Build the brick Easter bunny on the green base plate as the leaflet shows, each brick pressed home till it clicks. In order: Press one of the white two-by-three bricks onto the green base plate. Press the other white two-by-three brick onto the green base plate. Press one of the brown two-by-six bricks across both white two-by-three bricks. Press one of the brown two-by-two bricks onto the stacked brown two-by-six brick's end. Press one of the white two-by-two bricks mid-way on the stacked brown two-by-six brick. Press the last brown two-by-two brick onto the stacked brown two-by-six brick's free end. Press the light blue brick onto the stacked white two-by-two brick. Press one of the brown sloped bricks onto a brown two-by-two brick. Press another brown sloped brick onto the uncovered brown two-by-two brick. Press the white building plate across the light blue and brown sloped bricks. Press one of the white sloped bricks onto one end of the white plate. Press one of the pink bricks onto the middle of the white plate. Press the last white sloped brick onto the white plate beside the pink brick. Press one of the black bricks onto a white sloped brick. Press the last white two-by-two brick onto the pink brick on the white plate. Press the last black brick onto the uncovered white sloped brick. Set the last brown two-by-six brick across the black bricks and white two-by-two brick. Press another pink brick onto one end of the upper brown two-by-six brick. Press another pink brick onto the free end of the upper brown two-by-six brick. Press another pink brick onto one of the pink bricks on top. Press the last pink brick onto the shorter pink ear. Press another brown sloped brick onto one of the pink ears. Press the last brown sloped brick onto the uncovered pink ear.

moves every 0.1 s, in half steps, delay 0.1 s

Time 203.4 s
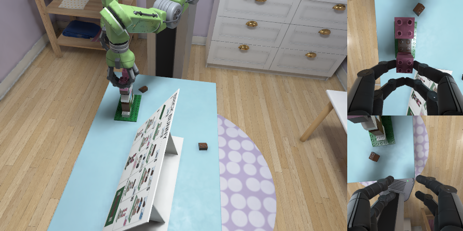C549 R444653474500600500401500513043t518471647i518530647m482529647r482471647e439615544 L461651413498600500600502496025t518519645i518479645m482495640r482505641e499614474

L501510493
L502518494
L501526496
L501528496
L501522496
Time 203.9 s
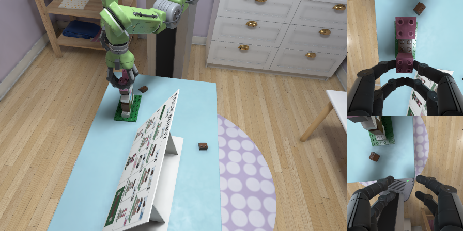C549 R444653474500600500401500513043t518471647i518530647m482529647r482471647e439615544 L461652413498600500600502496024t518519645i518479645m482495640r482505641e499614474

hold
hold
L501516496t500483493i500527489m500516491r500484491
R504506493503504500500 L501510496500498500500t500499500i500501500m500501500r500499500
R516518485501520499500 L501510496t500501500i500499500m500499500r500501500e500496516
R531530477500538500500 L501508496t500501500i500499500m500499500r500501500e503492518
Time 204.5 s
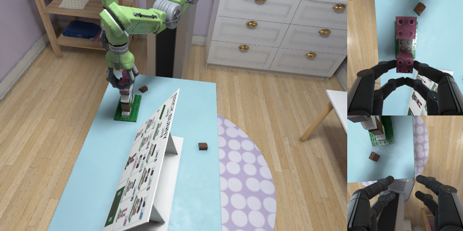C549 R444653474500600500401500514043t518471647i518530647m482529647r482471647e439615543 L461652413498600500600502497026t518520645i518478645m482495641r482506641e499614474

R537538474500552500500e507518495 Lt500501500i500499500m500499500r500501500
R538536472500560500500e507508495 L500498497t500502500i500499500m500498500r500502500
R537534474500564500500 L500478497t500509500i500493500m500486502r500514502
R536534478500564500500 L503458497t500509501i500492501m500483504r500517504
R531532477499562501500 L524444500497500500500t500505501i500495501m500483504r500516504
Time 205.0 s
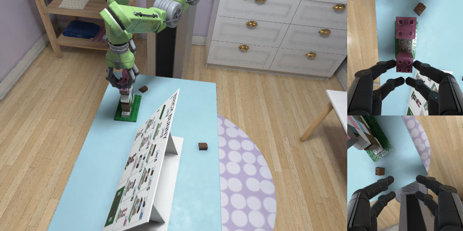C549 R453661468500600501418500557043t518471647i518530647m482529647r482471647e441619538 L461650413498600500600502497034t518524646i518474646m482490642r482510642e499612475

R531532477500562500500 L550444507i500499501m500489503r500511503
R533530478499564499500 L579474514497498500500i500502500
R533530478499564499500 L599512518497496500500m500496501
R530530478500564500500 L606538519499496499500r500502500
R528530477500564500500 L604548518497498497500
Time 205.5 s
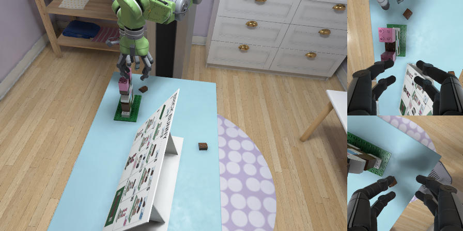C549 R461668463500600500462500592043t518471647i518530647m482529647r482471647e445626533 L476641416497600496600503499043t518529647i518470647m482473646r482527646e508609481

R531532477500562500500 L603552517497498497500
R531532477500562500500 L603554517494496498500
R533532475500564500500 L601554507494496498500
R535534475500564500500 L600556495496496499500
R537536474499564501500 L596558473496496499500
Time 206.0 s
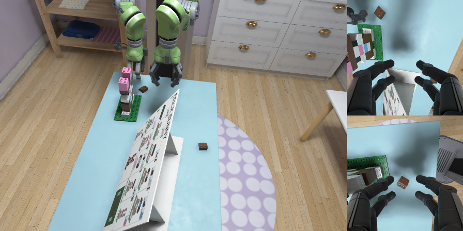C549 R469675458500600501518499598043t518471647i518530647m482529647r482471647e448630527 L503652421498600491600502501043t518529647i518471647m482471647r482529646e520621493

R538540472500562500500 L588560452494496498500
R535540475499550499500 L575558433494496498500
R527536479499538499500 L563556420494496498500
R516522488500522500500 L556552410494496498500
R507510493500508500500 L550550405493496496500
